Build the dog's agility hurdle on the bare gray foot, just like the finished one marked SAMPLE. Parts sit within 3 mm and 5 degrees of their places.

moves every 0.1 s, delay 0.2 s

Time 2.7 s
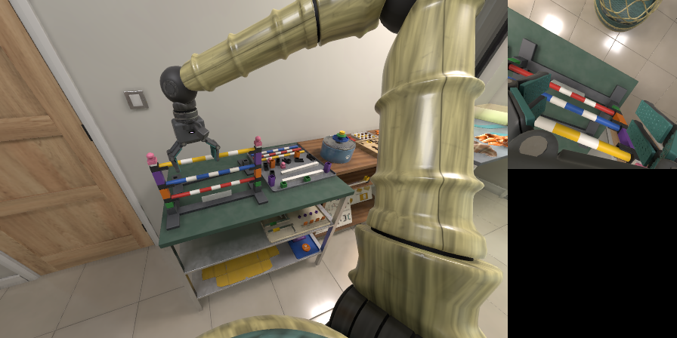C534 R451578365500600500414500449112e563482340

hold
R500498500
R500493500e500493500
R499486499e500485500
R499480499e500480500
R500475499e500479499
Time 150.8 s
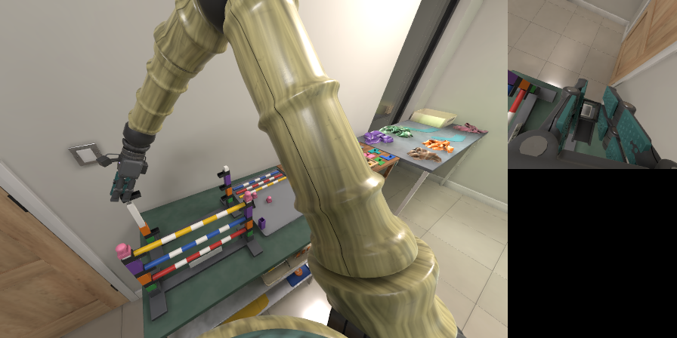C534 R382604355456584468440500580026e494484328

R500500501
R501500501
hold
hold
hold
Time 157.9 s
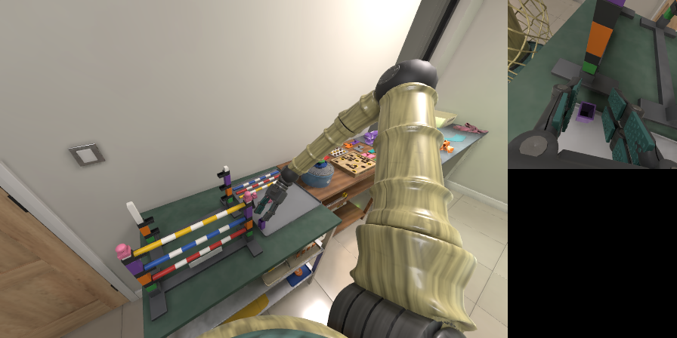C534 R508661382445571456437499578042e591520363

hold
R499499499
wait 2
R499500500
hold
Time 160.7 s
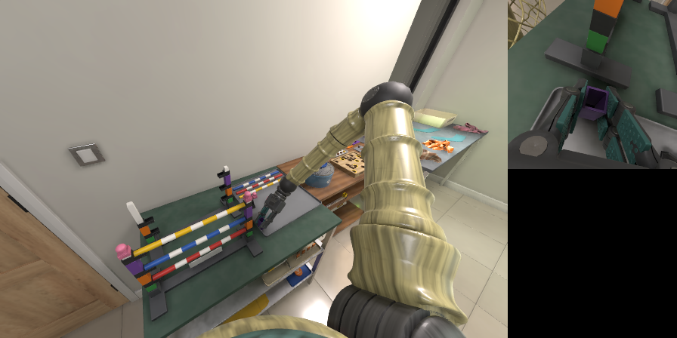C534 R508677382445571456437500578026e589533370

R498481500
R491471501
R482465503e492476491
R469466506e483479495
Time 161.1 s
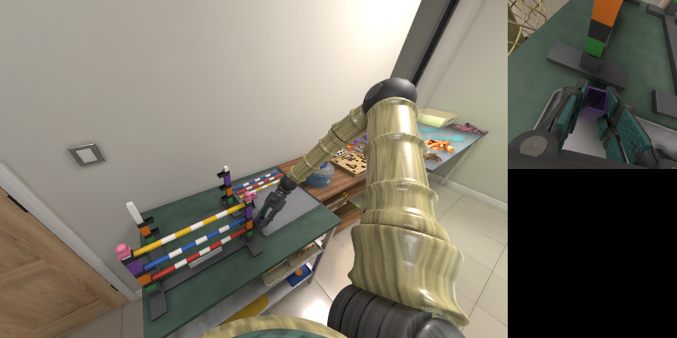C534 R508673382444571456438500578026e590529368

R459471507e475484500
R453475506e471486502
R452476503500501500500e472487502
R453476497
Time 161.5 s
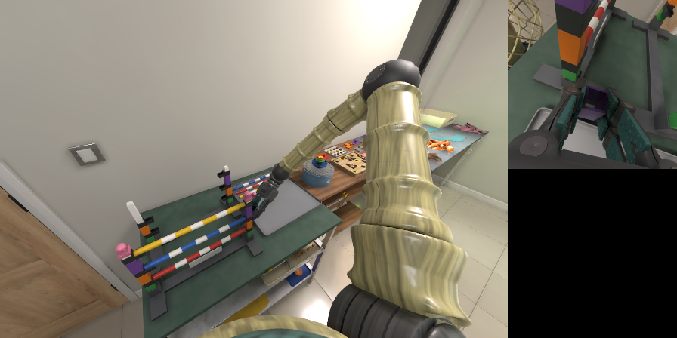C534 R496659385445571456437500578026e582520366

R454475493
R454474491
R455474489
R455474487
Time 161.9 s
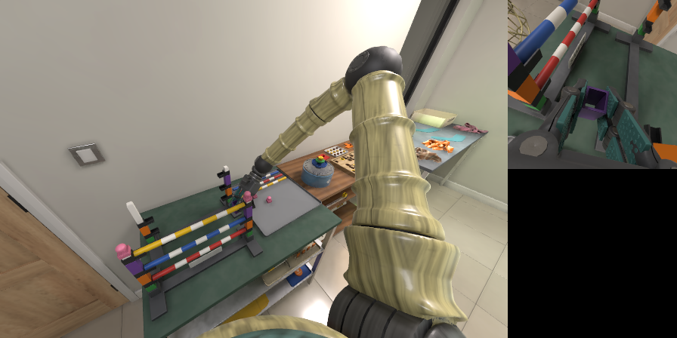C534 R475648384445571456438500578026e569513366

R456474486500501501500
R456474486
R456474487
R455474487
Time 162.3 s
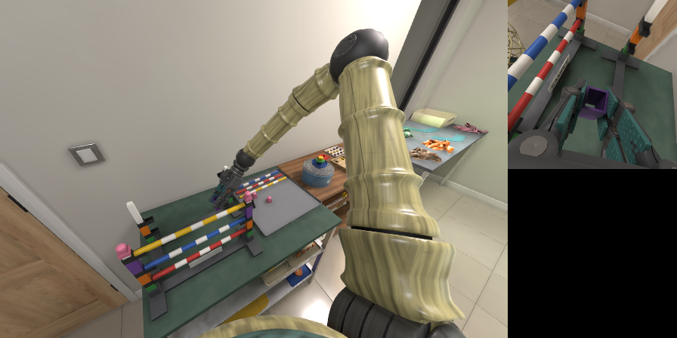C534 R455637379445571456438500579026e557506363

R456474486
R456474486
R456475486e475490491
R455475486500501501500
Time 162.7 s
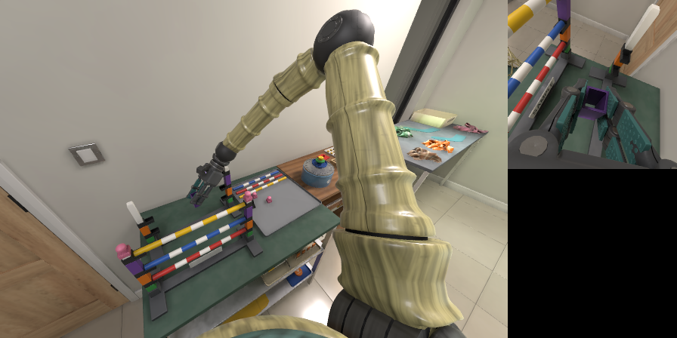C534 R435625373445571456438500579026e544499359

R455475486
R456475486
R455475486
R455476485
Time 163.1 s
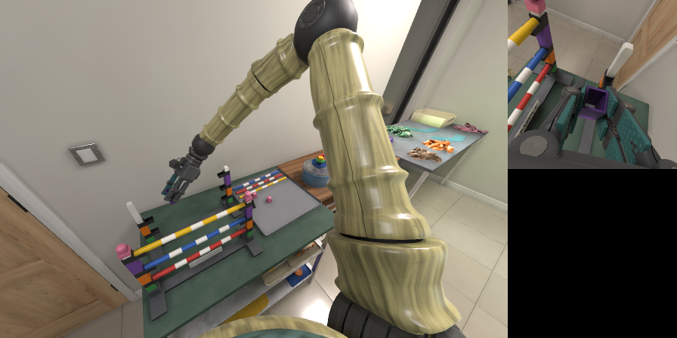C534 R416615366444571457439500579026e531494354

R455479485500501500500
R459483487
R464489488
R475497492
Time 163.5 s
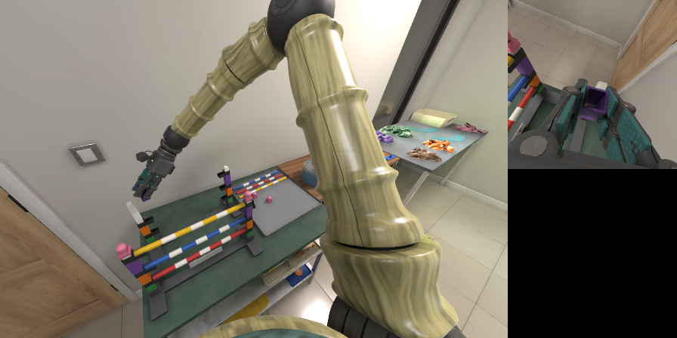C534 R396604360444571457439500579026e517490347

R486504496
R495504499
R499501499
hold
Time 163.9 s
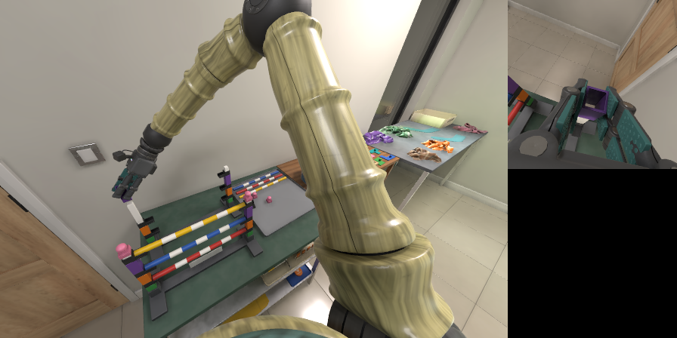C534 R384602356444571457439500580026e508491345

hold
hold
hold
hold
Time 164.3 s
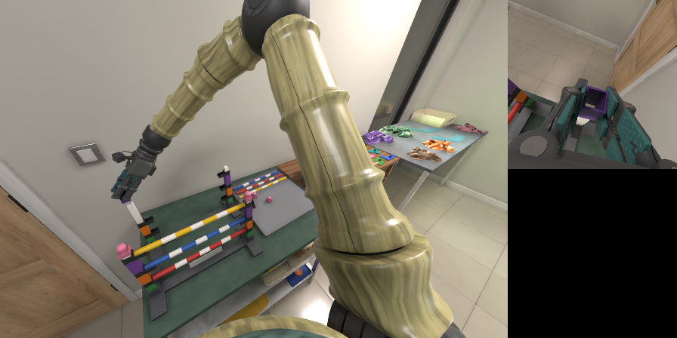C534 R384603356444571457440500580026e508491345

R501500500
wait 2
R500500500
hold
R500503500
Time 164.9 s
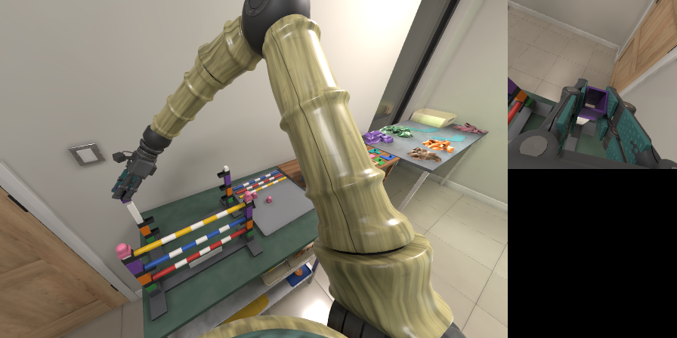C534 R384603356444571457440500580026e508491345

R500509500
R500513500
R500512500
R500508500
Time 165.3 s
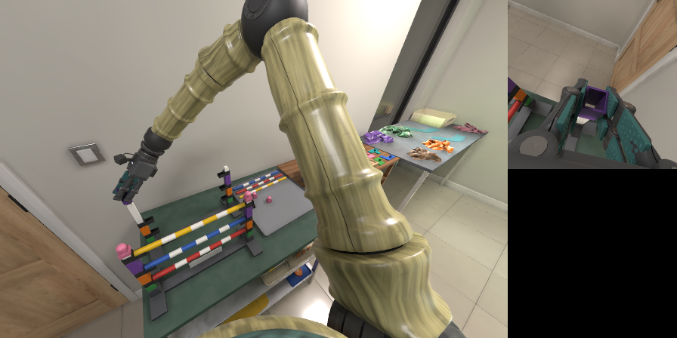C534 R384605356444571457439500580026e508492346

R500505499
R500504499
hold
hold
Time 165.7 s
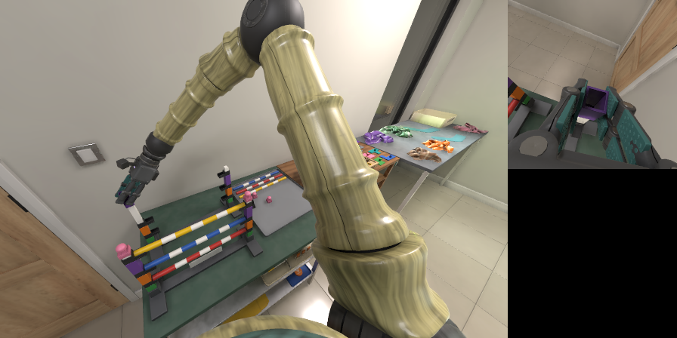C534 R384609356444571457440500580026e507495348

hold
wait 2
R500510500
R500521500
R500531500
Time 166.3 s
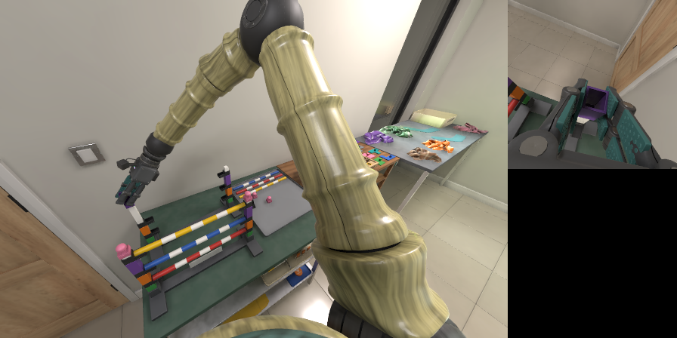C534 R384610356444571457440500580026e507495348

R500537500
R500537500
R500531500
R501522500
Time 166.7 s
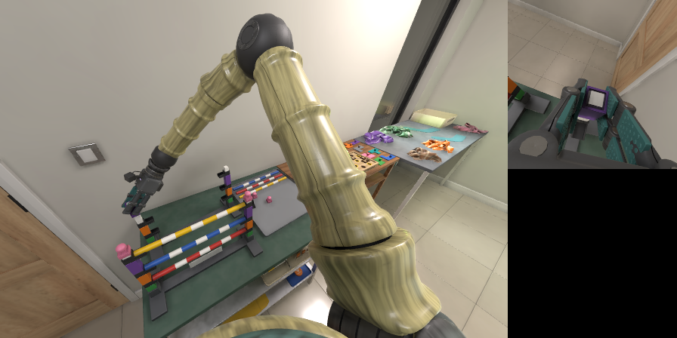C534 R384624356444571457439500580026e504502353

R501514499
R500507499
hold
hold
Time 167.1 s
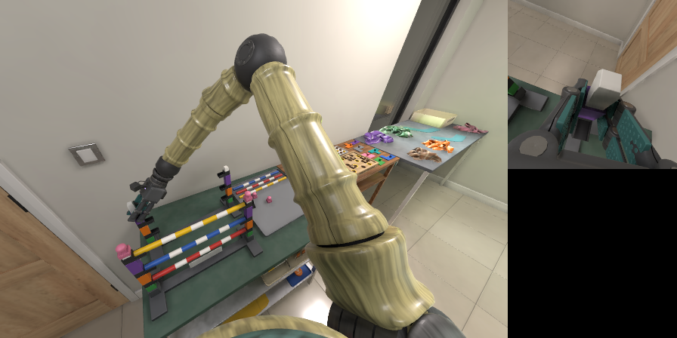C534 R384633356443570457440500580026e502509358

R500500500
hold
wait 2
R499500500500500500512
R499501500
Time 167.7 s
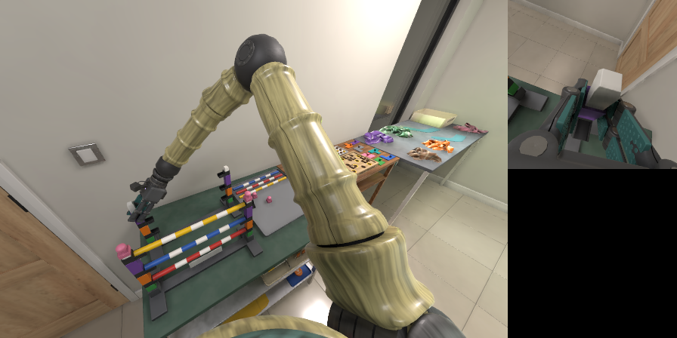C534 R384633356443570457440500580026e502509358

hold
R500500499
R503497501
R508490505
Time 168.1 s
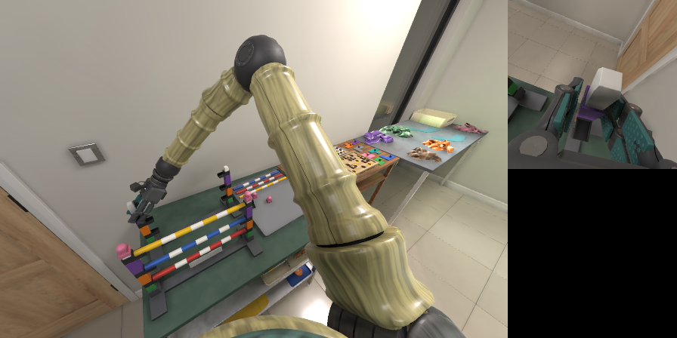C534 R384633356443570457440500580038e502510358

R514482510
R521474515
R530475517501498498500
R541488517504494495500
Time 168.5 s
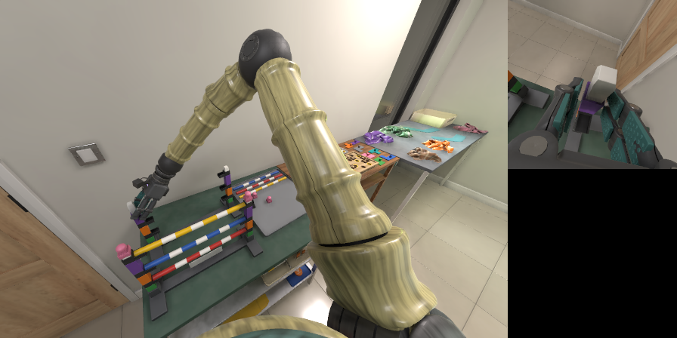C534 R387630358443570457440500580038e506507358

R547504514506490493503
R550516512507487492500
R550523509507486492500
R550524509508485492500
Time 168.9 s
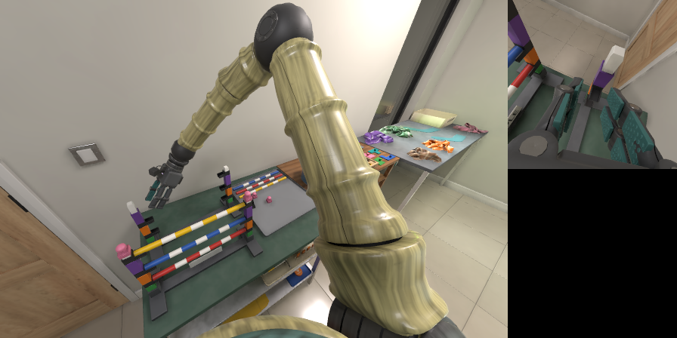C534 R404623366451576457434499575038e514498354

R550524509509485492500
R549524509510486492500
R549524510510486492500
R550523511510485493500
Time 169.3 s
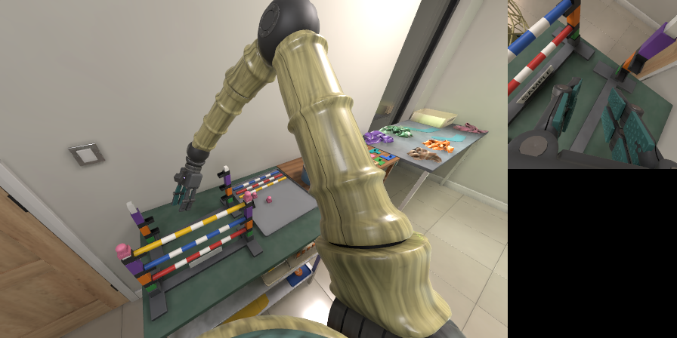C534 R426633370468585458419499559041e515496352

R550523513510485494500e503498499
R549522515510485495500e504500501
R548522519510485496500
R546522522509485496500
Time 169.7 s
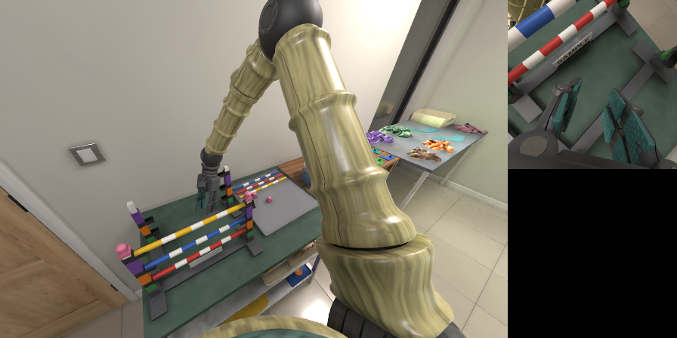C534 R448643376484593466408499540041e516494351

R544522525509485497500
R541521529509484497500
R539520534509484498500
R535519538509484499500
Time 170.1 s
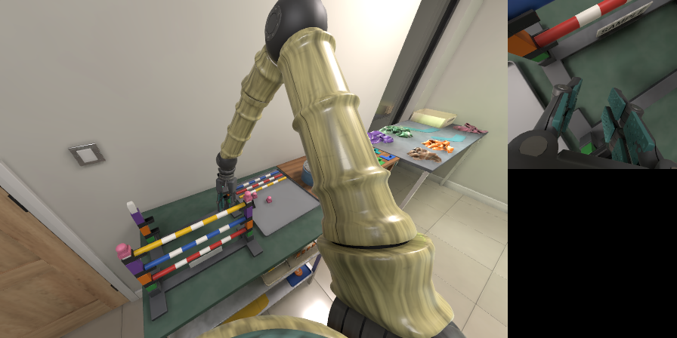C534 R468653385495597477402499519041e519495353

R532519541509483499500
R530519543509483500500
R526519542508484500500e517519518
R523520538507486500500e516521518
